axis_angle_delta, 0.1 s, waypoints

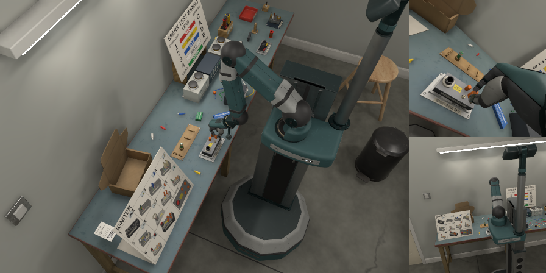R 38 -350 104, 0 0 -100, -11 -99 0, 2, tips 15 34 125, 16 58 126, 7 44 65. Base. Camera 1021 55 1614, -52 -25 -82, -42 91 0

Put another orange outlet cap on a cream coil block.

position: 0.3 -0.3 -1.4; rotation: -0.78 -0.48 -0.41 1.2; gripper: 0.1; thumb: 0.1 0.7 -0.2; index: 0.1 -0.7 -0.2; middle: 0.0 0.0 0.0
base: -0.1 0.0 0.0
